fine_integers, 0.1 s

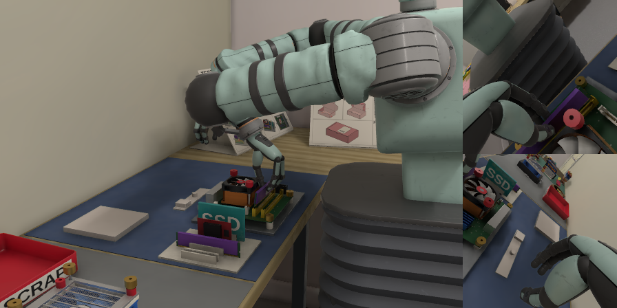R 507 -222 130, -1 1 -100, 35 94 0, 28, tips 13 19 104, 20 60 106, 5 60 105. L 318 -60 74, 6 3 -100, 99 -13 5, 3, tips 13 -31 104, 20 -47 105, 6 -46 105. Base. Camera 82 979 449, 28 -92 -27, -96 -29 0
50741,-22219,13025,-5513,-30865,-87,2840,1264,1897,10421,2013,6018,10569,541,5977,10518,31802,-6019,7364,23472,20629,1015,301,1273,-3107,10443,1996,-4700,10483,552,-4637,10492,0,0,0

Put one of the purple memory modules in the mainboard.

50744,-22201,13025,-5514,-30864,-70,2853,1276,1872,10424,2011,6025,10567,539,5985,10515,31842,-6090,7232,23341,20526,796,0,1353,-3908,10178,1901,-4422,10372,553,-4333,10389,0,-3,0
